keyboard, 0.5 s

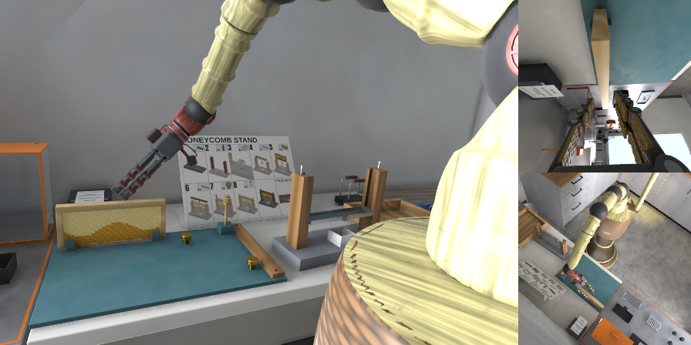R -327 257 818, -64 72 -28, 40 0 -92, 44. Base. Camera 1272, 2 24 97, 100 -7 0

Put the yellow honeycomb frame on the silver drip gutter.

> a3 f13 s2 q1
